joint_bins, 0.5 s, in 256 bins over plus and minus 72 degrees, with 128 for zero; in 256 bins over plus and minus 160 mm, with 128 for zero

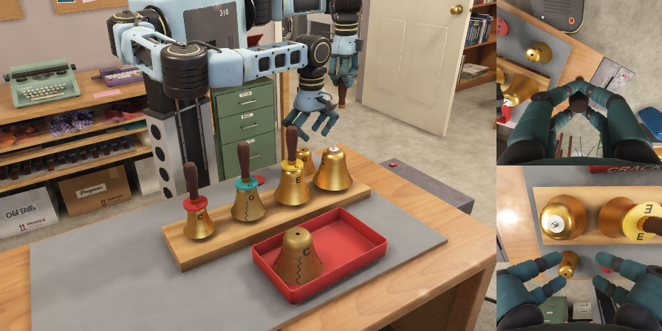R joints 83 17 -89 92 -98 89 6, 446 0 167, 1 0 -100, -34 -94 0, 39, tips 18 -28 113, 19 27 112, -19 26 112, -19 -26 112. L joints 90 61 -83 120 -86 96 155, 408 217 249, 0 0 -100, -9 100 0, 0, tips 19 4 130, 19 -5 131, -19 -4 130, -19 5 130. Torso joints 704. Base. Camera 946 -747 599, -61 62 -49, 74 67 -6

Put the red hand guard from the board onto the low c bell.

117 146 112 163 109 116 149 92 128 128 128 128 128 128 128 128 128 128 128 128 128 128 128 128 128 128 128 0 128 128 128 128 128 128 128 128 128 128 128 128 127 128 128 128
